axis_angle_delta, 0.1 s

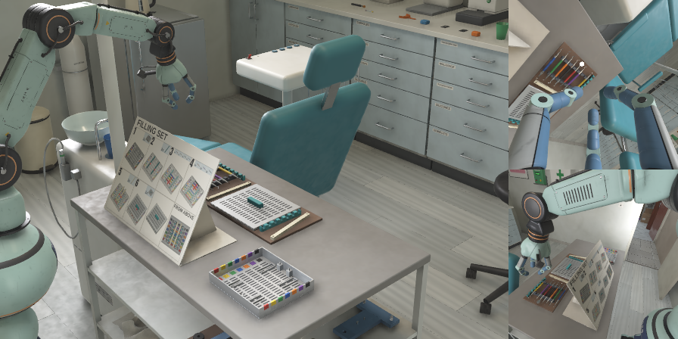R 612 82 276, 29 12 -95, 91 29 31, 37, tips 0 -26 147, 23 13 147, -23 13 147. Base. Camera -467 -1635 1015, 56 70 -44, 77 -63 -3

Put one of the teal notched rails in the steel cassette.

position: 3.4 0.4 -4.0; rotation: 0.69 0.20 -0.70 6.4; thumb: 0.0 0.0 0.0; index: 0.0 0.0 0.0; middle: 0.0 0.0 0.0
base: 0.0 0.0 0.0
